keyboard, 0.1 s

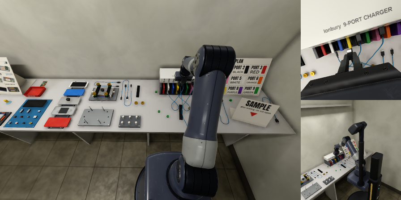R 224 615 630, 0 98 22, 100 0 -1, 15. Base. Head 0 52. Camera 1541, 0 79 61, 100 0 0

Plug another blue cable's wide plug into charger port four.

> s1 x15
